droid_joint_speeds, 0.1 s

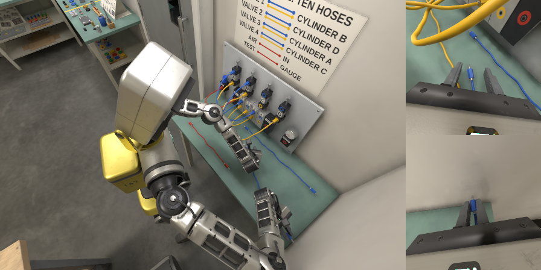R joints 81 56 -120 107 33 -94 -40, 420 -427 84, 26 -74 -62, -95 -32 0, 14. L joints 72 -19 -122 50 55 -98 -41, 487 14 49, 43 67 -61, 84 -54 0, 51. Torso joints 465. Base. Camera 110 -379 986, 16 51 -84, 93 -37 -5

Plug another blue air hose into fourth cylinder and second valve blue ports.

[0.00, 0.00, 0.00, 0.00, 0.00, 0.00, 0.00, 1.00, 0.00, 0.01, 0.00, 0.00, 0.00, 0.01, 0.00, 0.54, 0.000, 0.000, 0.000, 0.00]
